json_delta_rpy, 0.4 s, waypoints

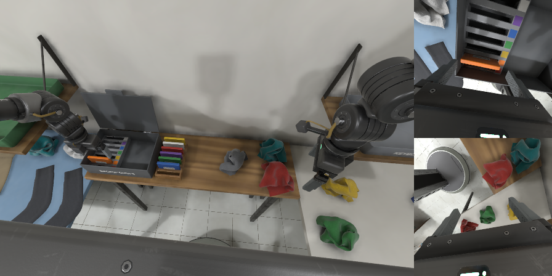R 380 -269 302, 0 0 -100, 94 -34 0, 110. L 466 525 107, 0 0 -100, 0 -100 0, 110. Base. Head 6 54. Camera 123 8 779, 58 6 -81, 10 -99 0

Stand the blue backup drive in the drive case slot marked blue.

{"right": {"position": {"x": -0.1, "y": -0.4, "z": 0.0}}, "left": {"position": {"x": 0.7, "y": -159.0, "z": 17.2}}}
